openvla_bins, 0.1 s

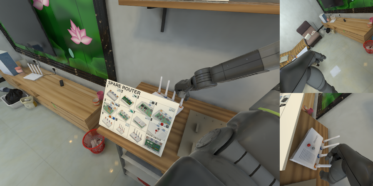R 239 22 645, 27 64 72, -51 -54 67, 21, tips 15 22 124, 15 72 125, 7 43 74, -10 40 66, -21 39 60. L -514 235 46, -1 75 66, 76 44 -48, 96, tips 15 12 123, 21 -106 124, 4 -106 125, -13 -107 122, -28 -104 102. Base. Head -39 40. Camera 640, 1 -75 -66

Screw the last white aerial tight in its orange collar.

113 121 125 118 144 148 57 128 128 128 128 128 128 128 128 128 128 128 128 128 128 128 128 128 128 128 128 128 255 128 128 128 128 128 128 128 128 128 128 128 128 128 128 128 128 128 128 128 128
